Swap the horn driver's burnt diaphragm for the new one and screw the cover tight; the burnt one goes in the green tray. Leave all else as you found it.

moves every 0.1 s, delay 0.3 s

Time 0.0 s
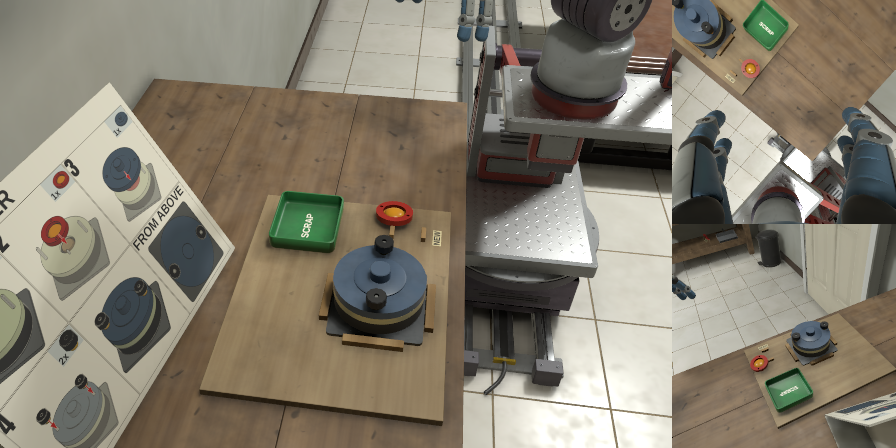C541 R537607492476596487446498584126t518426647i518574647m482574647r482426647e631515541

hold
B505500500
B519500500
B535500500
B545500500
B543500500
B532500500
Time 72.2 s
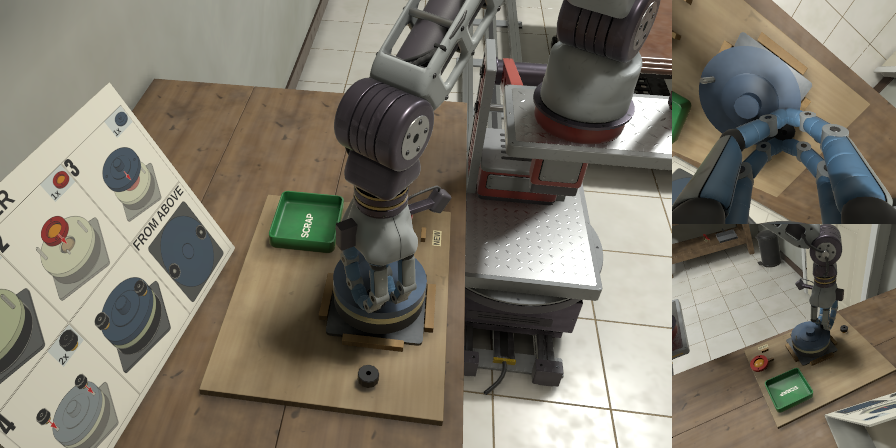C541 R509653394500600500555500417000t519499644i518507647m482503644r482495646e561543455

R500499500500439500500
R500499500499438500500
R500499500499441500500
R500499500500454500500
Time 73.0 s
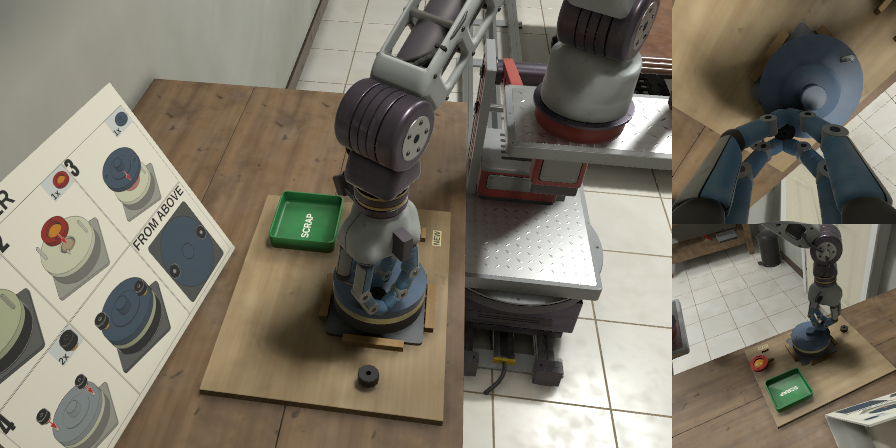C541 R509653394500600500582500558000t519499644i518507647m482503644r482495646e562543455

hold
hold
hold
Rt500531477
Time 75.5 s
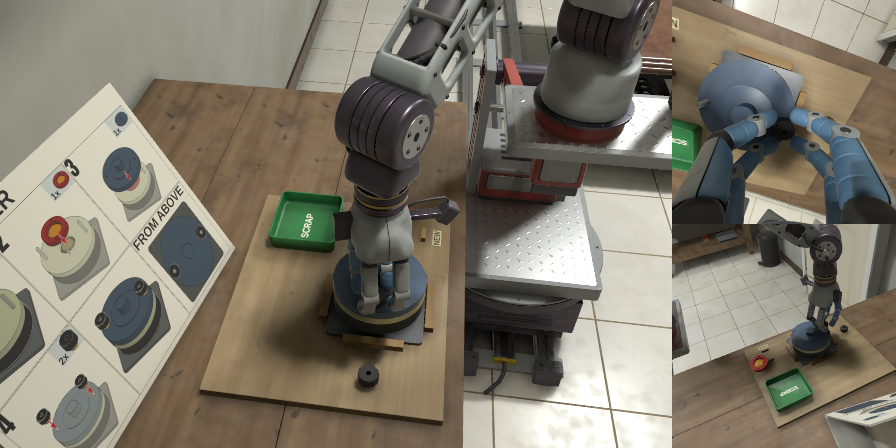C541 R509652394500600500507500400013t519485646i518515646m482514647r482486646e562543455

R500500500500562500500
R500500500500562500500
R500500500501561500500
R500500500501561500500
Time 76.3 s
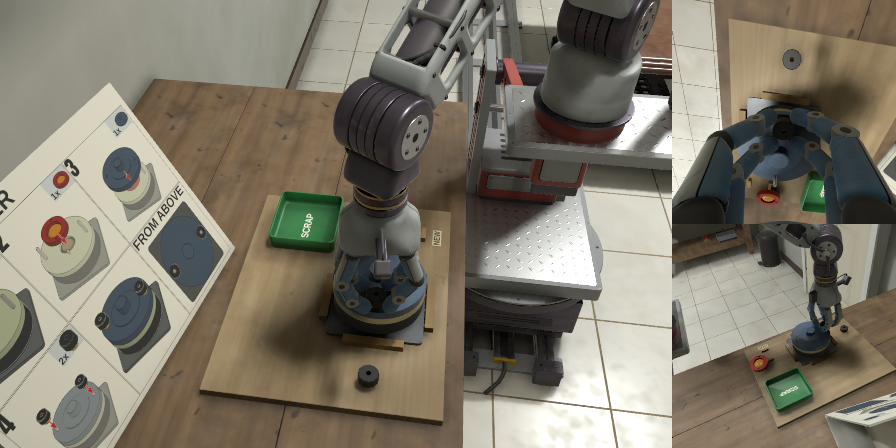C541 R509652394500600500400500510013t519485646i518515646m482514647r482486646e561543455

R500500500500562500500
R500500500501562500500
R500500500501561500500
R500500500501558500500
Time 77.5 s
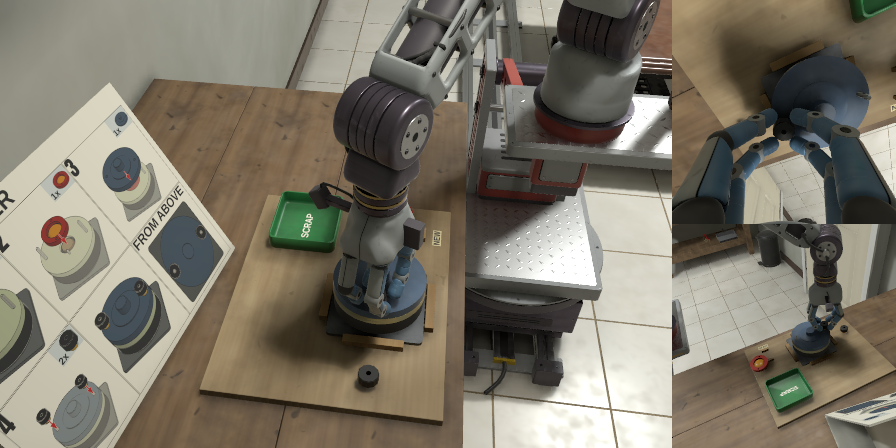C541 R509652394500600500551500586013t519485646i518515646m482514647r482486646e561543455

Rt500503500i500497500m500497500r500503500
R500501500t500504500i500495500m500495500r500504500
Rt500504500m500495500r500504500
Rt500504500i500495500m500495500r500505500
Rt500504500i500495500m500495500r500505500
R500500500500498500500t500504500i500495500m500495500r500505500
R500500500500492500500t500504500i500495500r500505500
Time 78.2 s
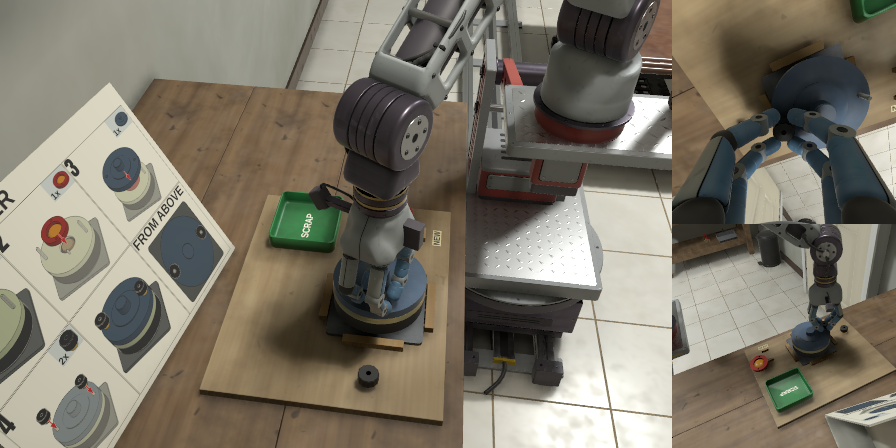C541 R509653394500600500551500586006t519489646i518511647m482510647r482489646e561543455

R500500500500483500500t500504498i500493497m500492496r500507497
R500500500500465500500t500518489i500473483m500472482r500527483
R500500500500449500500t499533477i500455462m500454462r500545462
R500500500499441500500t499541463i500447440m500449442r500552442
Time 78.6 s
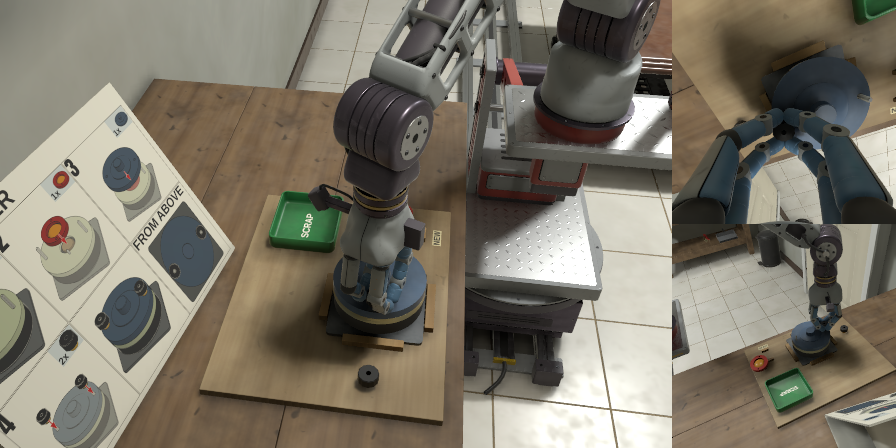C541 R509653394500600500547500588000t519493647i518507647m482507647r482493647e561543455

R500500500499439500500t499538466i500450443m500450443
R500499500499439500500i500449443m500450444
R500499500500439500500t500536468
R500499500500439500500
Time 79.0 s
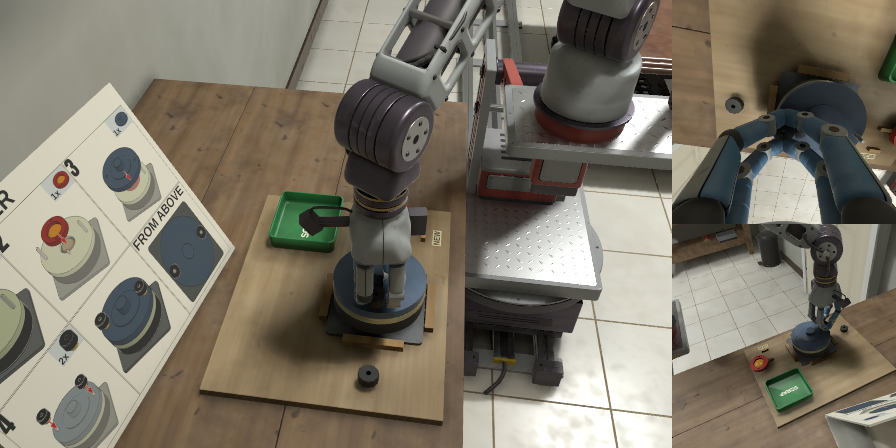C541 R509653394500600500486500599000t519498644i518504645m482502644r482495645e561543455

R500499500500438500500
R500499500499438500500i500447441
R500500500499439499500
R500500500500439499500t499535470
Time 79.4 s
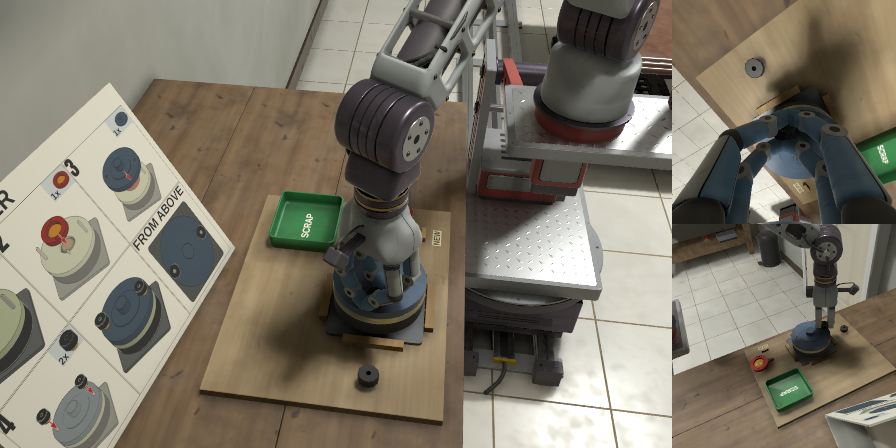C541 R509653394500600500415500553000t519500642i518505646m482502644r482495646e562543455

R500500500500439500500
R500500500500439500500
R500500500499439500500
R500500500500438500500
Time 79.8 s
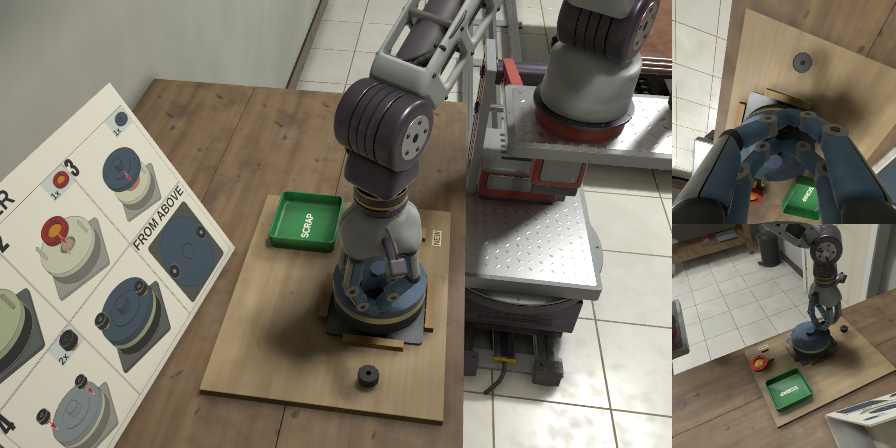C541 R509653394500600500405500470000t519500642i518507646m482502644r482494646e561543455

R500500500500438500500
R500500500500439500500
R500500500499439499500
R500500500500439499500
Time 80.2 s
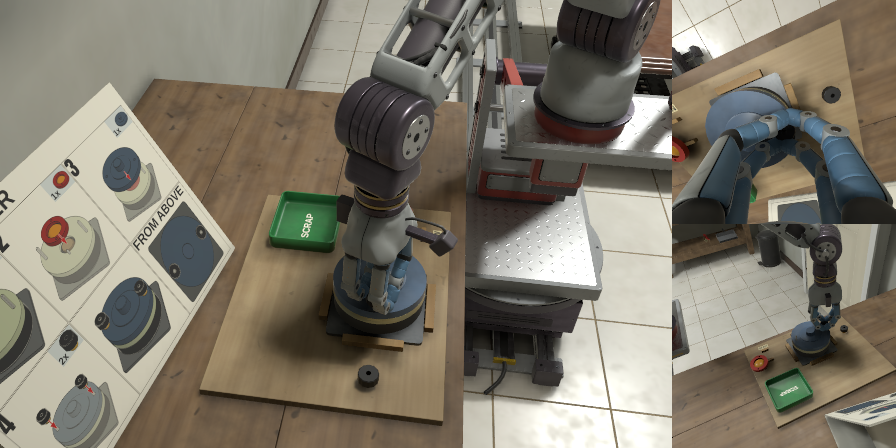C541 R509652394500600500461500408000t519500642i518507646m482502644r482494646e562543455

R500500500500438500500t500534470
R500500500500438500500
R500500500499439500500
R500500500499439500500
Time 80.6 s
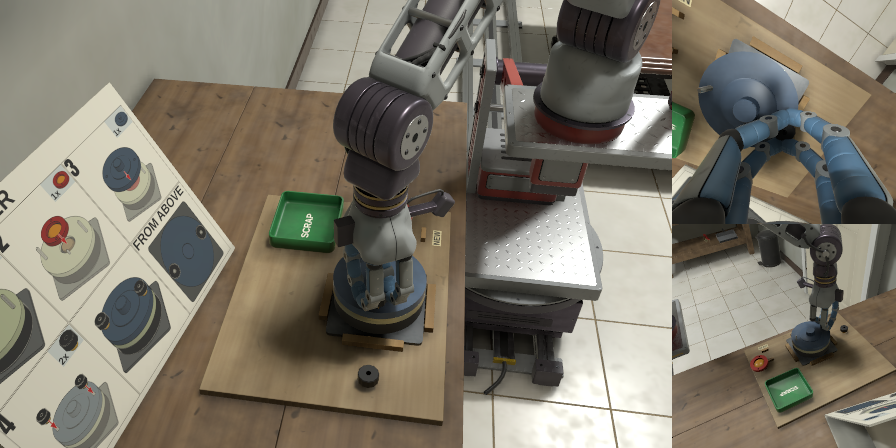C541 R509652394500600500545500411000t518500642i518507646m482502644r482494646e561543455

R500499500500439500500
R500500500500439500500
R501500500500441500500i500445440
R500500501499454500500
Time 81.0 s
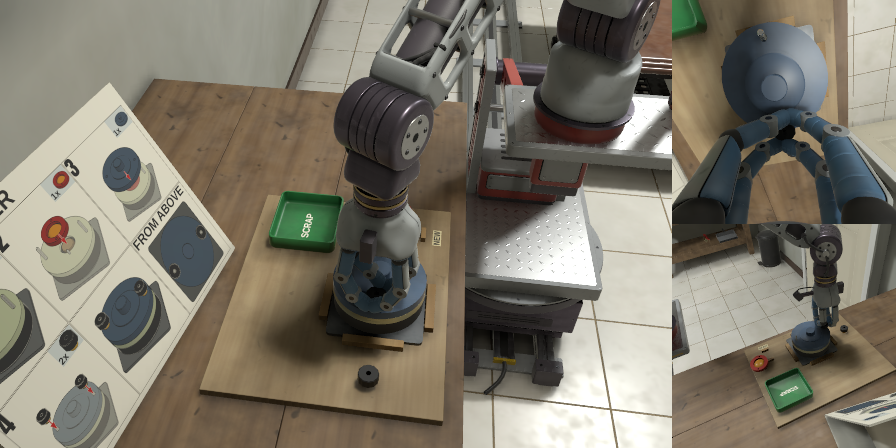C541 R509652394500600500597500477000t519501642i518507646m482502644r482494646e561543455

R500500500500470500500
R500500500500485500500t499532473i500446444m500451448r500552445
hold
Rt499529478i500449453m500454457r500549454
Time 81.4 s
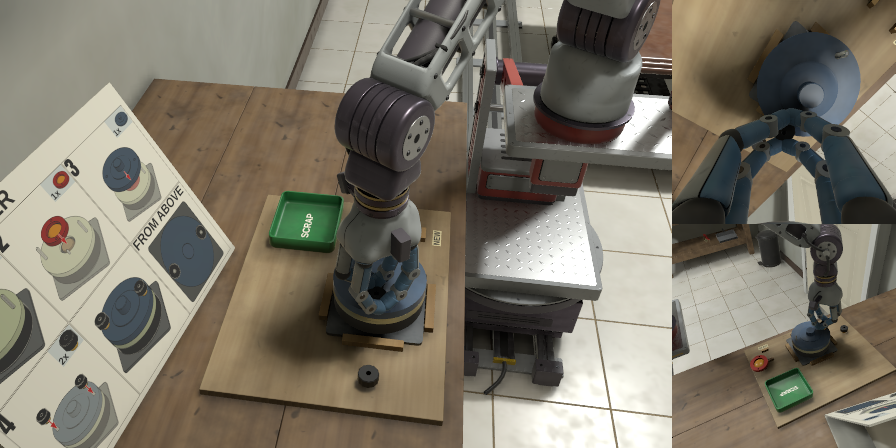C541 R509652394500600500585500553000t519501642i518507646m482502644r482494646e562543455

Rt500525483i500454462m500459466r500545463
hold
Rm500459465
hold
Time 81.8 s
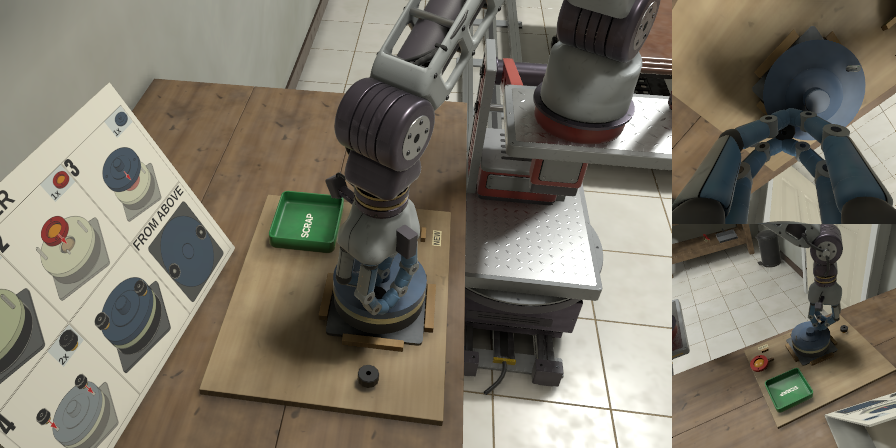C541 R509652394500600500577500564000t518500642i518507647m482502644r482494646e562543455

R500501500
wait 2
Rt499523485i500457467m500462470r500542468
R500501501500501500500t499510494i500474483m500479486r500525484
R500501501500508500500t500493502i500498497m500503499r500501497
R500501500500518500500t500487503i500507500m500512502r500492500
R500501500500535500500
R500500500500551500500m500509502
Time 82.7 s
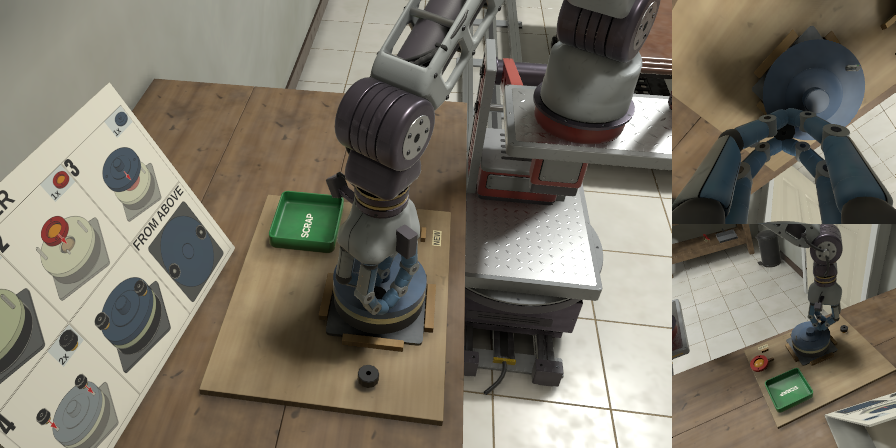C541 R509652394500600500578500562000t519498643i518507647m482503645r482493646e562543455

R500500500500560500500
R500500500501562500500
R500500500501563500500i500501500
R500500500500563500500
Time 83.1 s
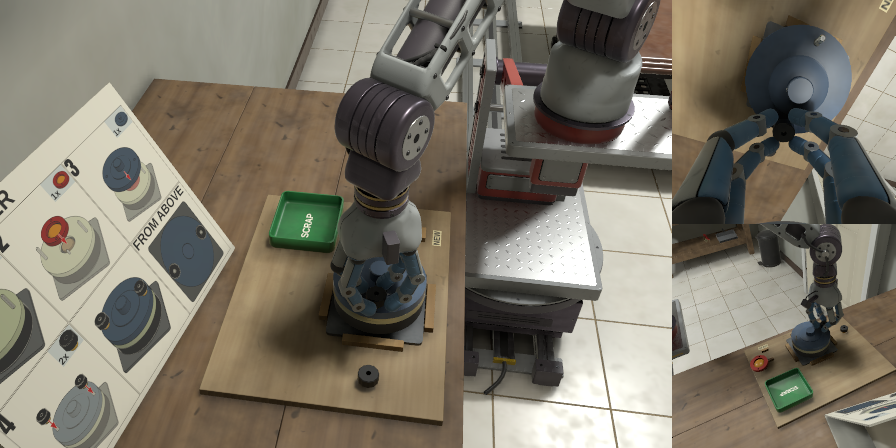C541 R509653394500600500599500511011t519486646i518513647m482514646r482486646e562543455

R500500500500562500500
R500500500500562500500
R500500500501562500500
R500500500501562500500
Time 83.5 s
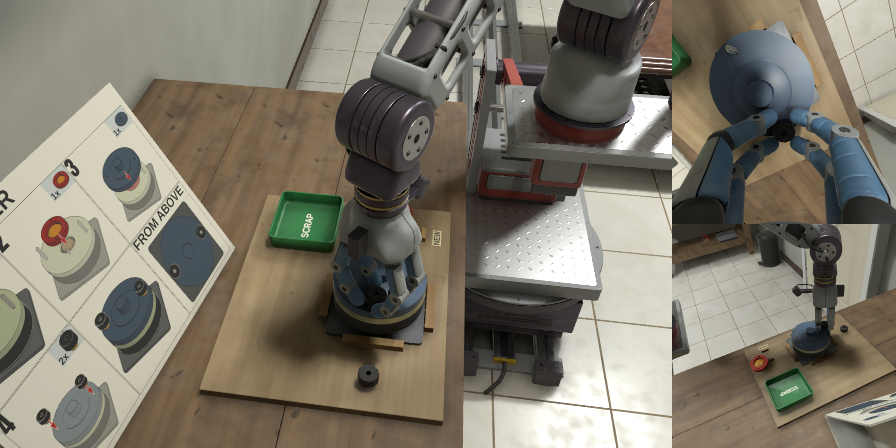C541 R509653394500600500572500430013t519486646i518514647m482515647r482486646e562543455

R500500500500562500500
R500500500500563500500
R500499500500563500500
R500500500501562500500
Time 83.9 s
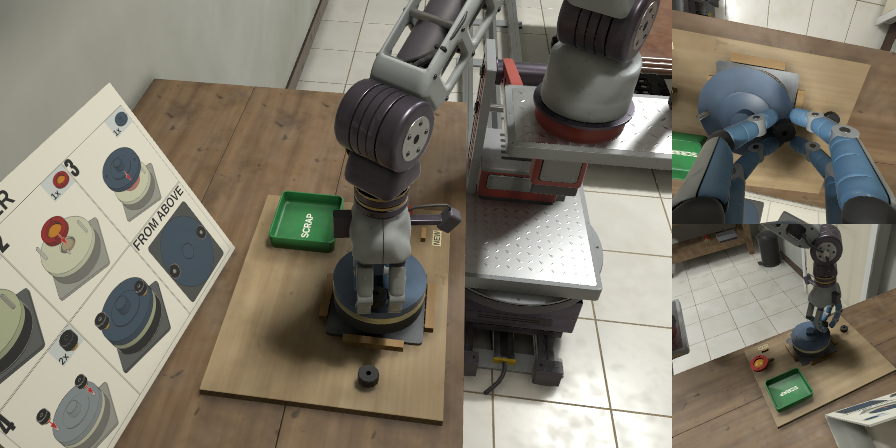C541 R509653394500600500492500400013t519486646i518514647m482515647r482486646e561543455

R500500500501562500500
R500501500500560500500
R500500500500546500500
R500499500500530500500
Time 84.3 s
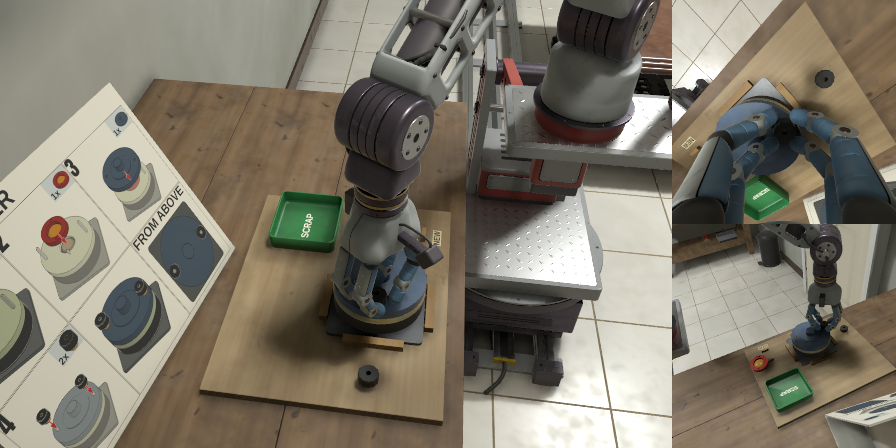C541 R509653394500600500418500443013t519486646i518514647m482515647r482486646e562543455

R500500500500515500500
R500500500
hold
hold
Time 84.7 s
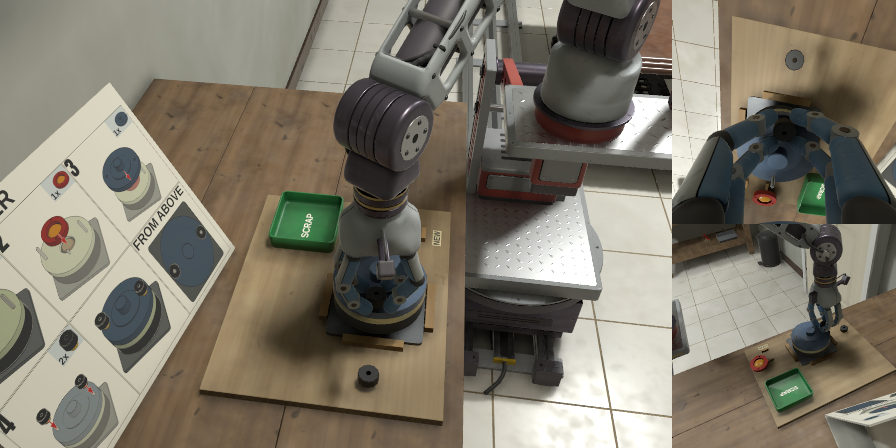C541 R509653394500600500400500498013t519486646i518514647m482515647r482486646e561543455

Rt500503500i500496500m500497500r500503500
Rt500504500i500495500m500495500r500504500
R500500499t500504500i500495500r500504500
Rt500504500i500495500m500495500r500505500
Rt500504500i500495500m500495500r500505500
R500499500500498500500t500504500i500495500m500495500r500505500
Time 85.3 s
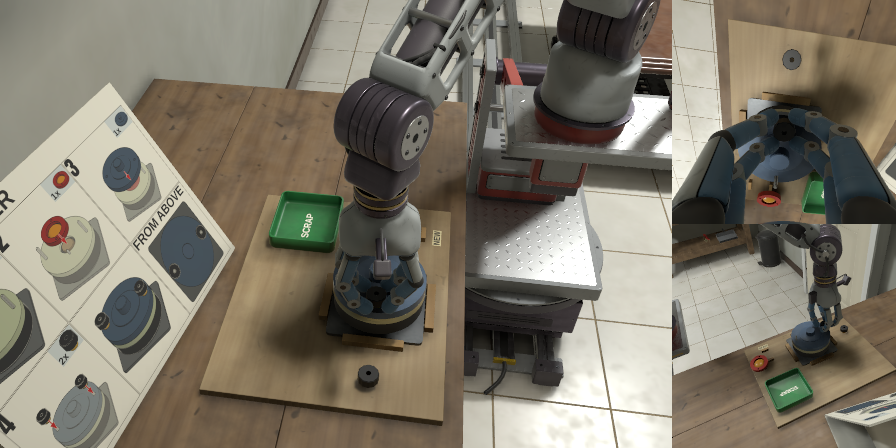C541 R509653394500600500400500500008t519488646i518512647m482513647r482487646e561543455

R500499500500492500500t500504501m500500499r500501500
R500500500500483500500t500508496i500486493m500486493r500513493
R500500500500465500500t500525484i500463473m500463474r500537474
R500500500500449500500t500531476i500456461m500456464r500543464
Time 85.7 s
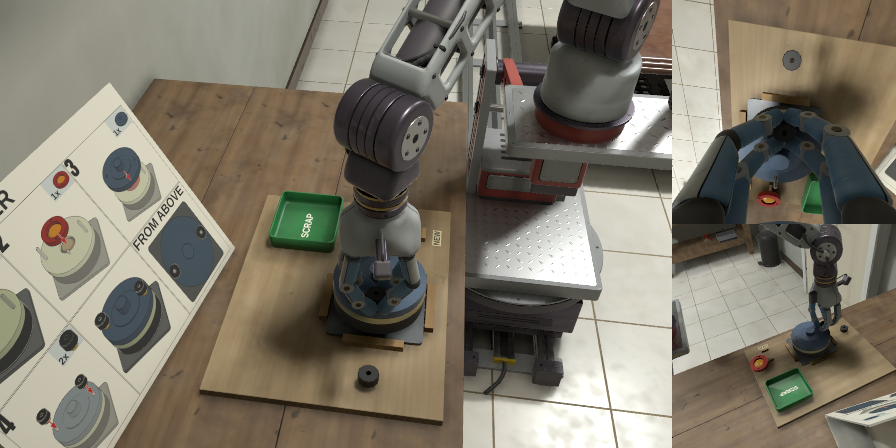C541 R509653394500600500400500499000t519493646i518507647m482509647r482491647e561543455

R500499500500440500500t500534473i500453456m500453458r500546459
R500499500499438500500t499535470i500452451m500453452r500546454
R500499500499437500500t499537466i500450444m500450445r500549447
R500499499500437500500r500548448
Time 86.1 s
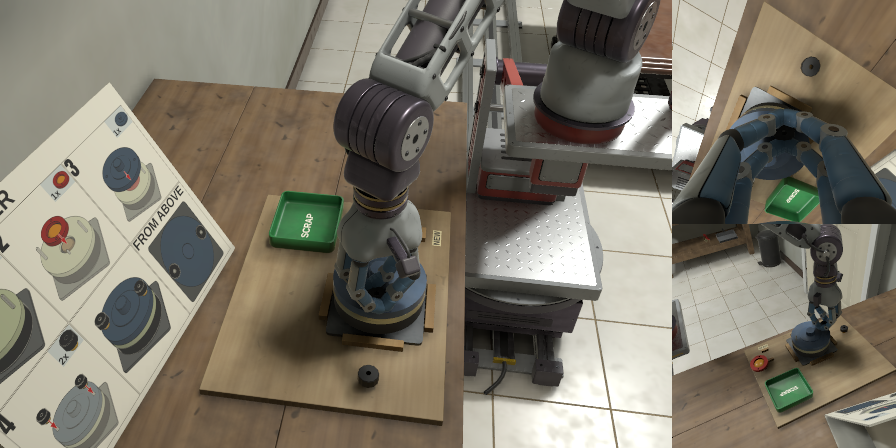C541 R509653394500600500411500455000t519497645i518503645m482503644r482497644e561543455

R500499499500438500500
R500499499500438500500i500449443
R500499500499438500500t499536468
R500499499499437500500
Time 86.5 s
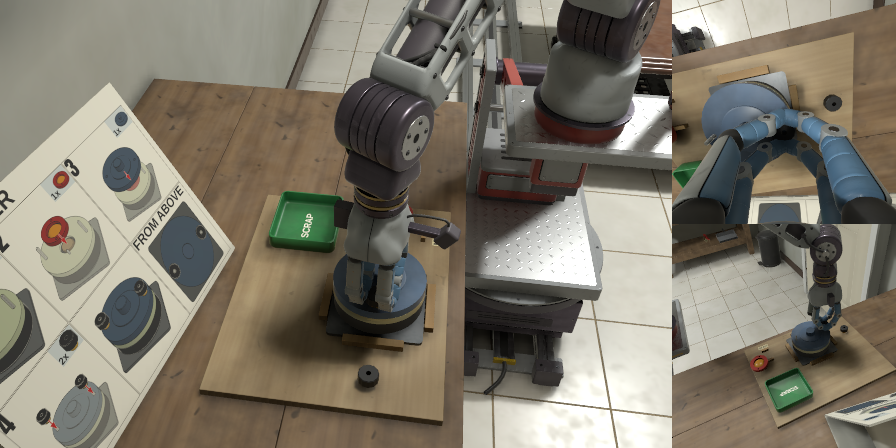C541 R509653394500600500478500402000t519498644i518504645m482503644r482498643e562543455

R500499499500438500500
R500500499500438500500
R500500500500438500500t499532472
R500500500500437500500
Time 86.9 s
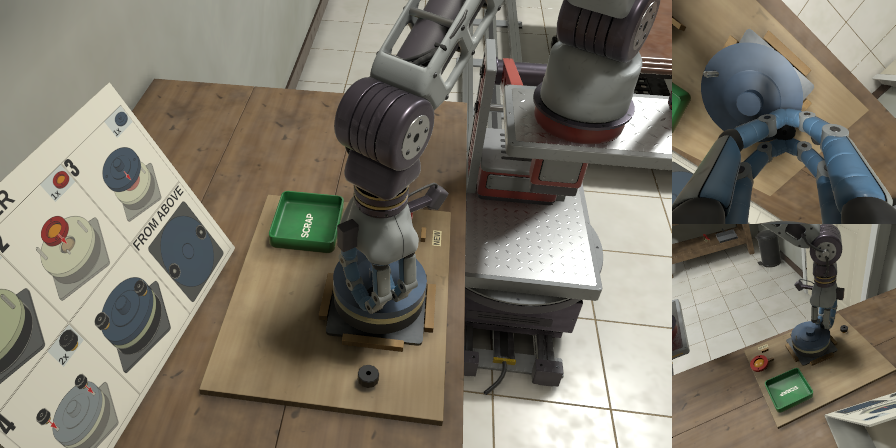C541 R509652394500600500561500421000t519498643i518505646m482504645r482497643e562543455

R501500500500437500500
R500500500500440499500i500447441
R500500500500454499500m500449443
R500500500500470500500
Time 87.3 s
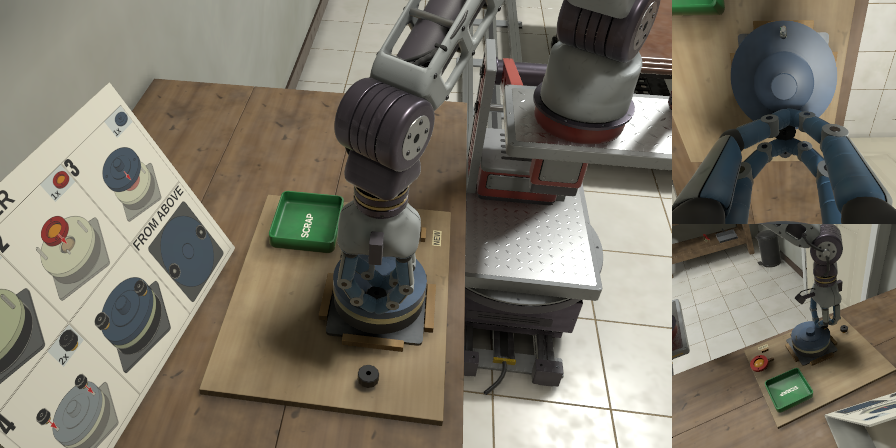C541 R509652394500600500600500497000t520502641i518506646m482505645r482497643e562543455

R501500500499485500500t499530475i500448445m500449447r500547452
Rt499525481i500451454m500453456r500543461
R500500500500499500500t499521485i500455462m500457464r500539469
hold
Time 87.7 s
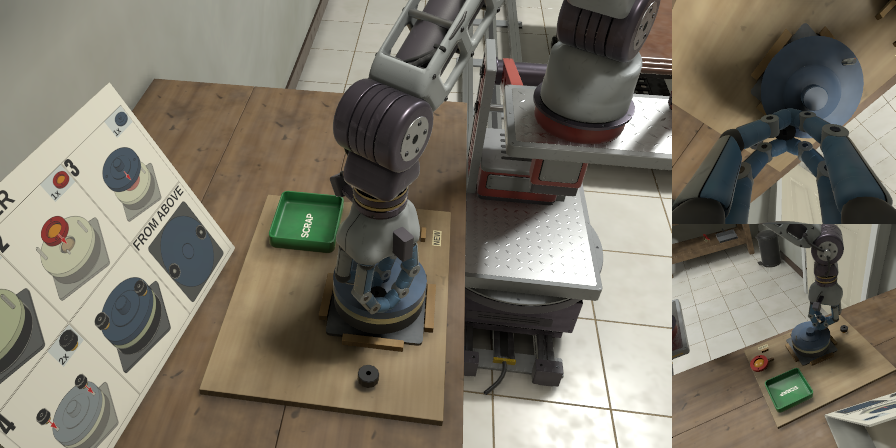C541 R509652394500600501580500559000t520502641i518507646m482505646r482497643e561543455

Ri500454461
Ri500454462m500457465
Rt499512492i500465474m500468476r500528480
R500500500500502500500t499493502i500491492m500493494r500504496
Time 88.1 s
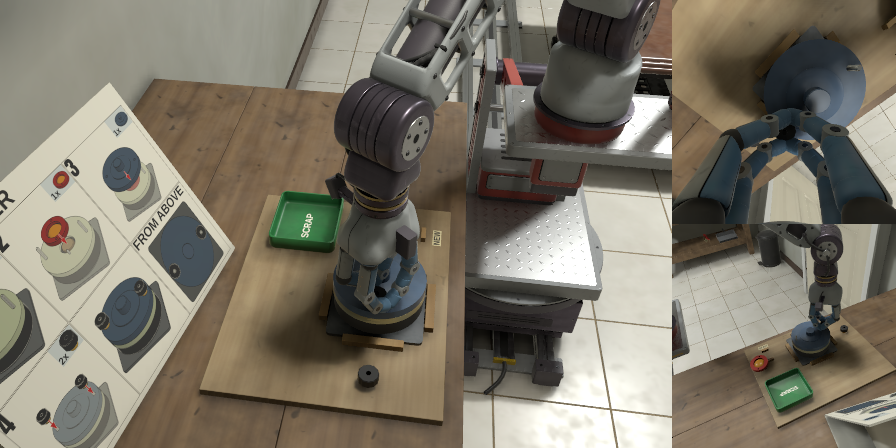C541 R509652394500600500577500563000t520502641i518507647m482505646r482497644e561543455

R500500500500508500500t499479506i500511499m500513500r500484502
R500500500500517500500t499479506i500514500m500515501r500483503
R500500500500535500500t499483504i500516502
R500500500500551500500t500494501
R500500500500559500500i500503500
R500500500501561500500
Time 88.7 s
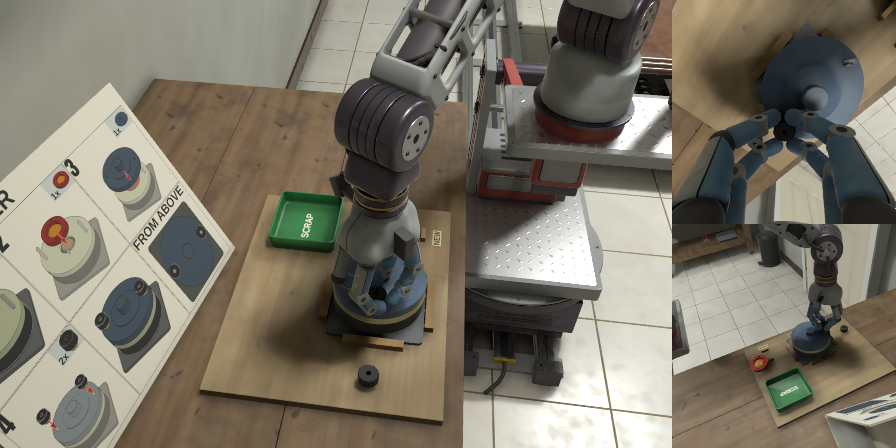C541 R509652394500600500584500554012t519485646i518513646m482513646r482487645e561543455

R500500500501561500500r500499500
R500500500501561500500
R500500500500561500500
R500500500500561500500
